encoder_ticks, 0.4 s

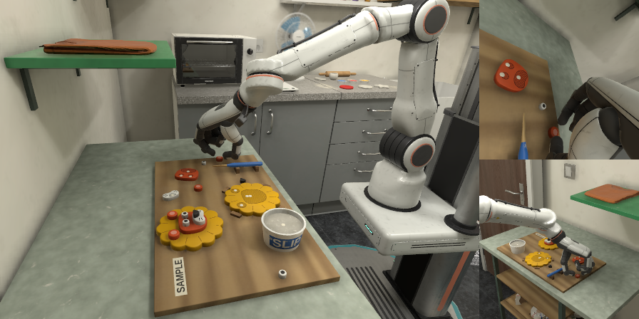R joints -8 7 108 -61 58 43, 622 -41 22, -11 -23 -97, 86 -50 2, 11, tips 25 43 155, 25 90 157, 9 62 105, -14 57 94, -30 55 85. Torso joints 326. Base. Camera 664 759 391, -11 -90 -43, -99 11 4
1954,2123,3279,1356,2711,2543,11,25,43,155,25,90,157,9,62,105,-14,57,94,-30,55,85,326,0,0,2048

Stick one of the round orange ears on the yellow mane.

1950,2131,3281,1351,2705,2557,11,25,44,155,25,90,157,9,62,106,-14,58,93,-30,56,84,326,0,0,2048
